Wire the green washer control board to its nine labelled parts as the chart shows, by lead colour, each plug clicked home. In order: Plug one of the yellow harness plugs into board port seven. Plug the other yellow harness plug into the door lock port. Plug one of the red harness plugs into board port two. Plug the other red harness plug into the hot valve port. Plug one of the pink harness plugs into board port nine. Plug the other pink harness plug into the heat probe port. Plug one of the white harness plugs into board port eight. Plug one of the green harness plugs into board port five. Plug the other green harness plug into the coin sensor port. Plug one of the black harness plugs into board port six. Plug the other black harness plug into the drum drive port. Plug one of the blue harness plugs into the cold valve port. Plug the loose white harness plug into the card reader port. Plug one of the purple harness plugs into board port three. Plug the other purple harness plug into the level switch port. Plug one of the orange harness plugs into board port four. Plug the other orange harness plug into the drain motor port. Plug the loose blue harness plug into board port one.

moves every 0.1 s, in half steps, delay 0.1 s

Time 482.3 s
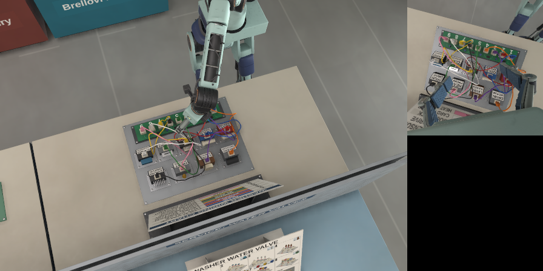C569 R496833392481597516566501575125e524742465

hold
hold
hold
hold
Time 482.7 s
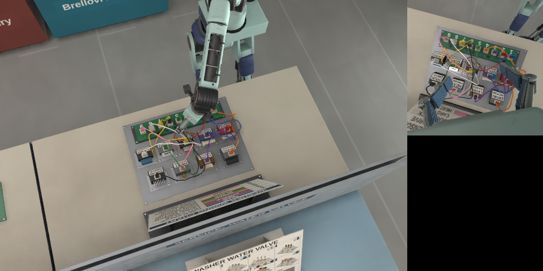C569 R497833392481597516566501575125e524742465

done
